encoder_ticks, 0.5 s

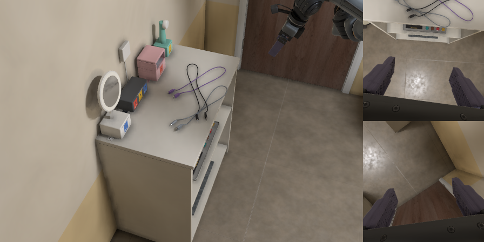R joints -29 136 35 93 -72 37 -119, 521 -382 397, 16 7 -99, 91 -39 12, 94. L joints 52 127 -15 140 -76 36 -57, 278 428 413, 36 -2 -93, -11 -99 -2, 94. Torso joints 550. Base. Camera 172 1746 1345, 24 -64 -73, -94 -34 -1
1723,3597,2442,3107,1233,2470,690,94,2643,3489,1877,3636,1183,2456,1403,94,550,0,0,2048

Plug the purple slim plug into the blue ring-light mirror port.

1723,3597,2442,3107,1233,2470,690,94,2642,3489,1877,3636,1183,2456,1403,94,550,16,138,2049
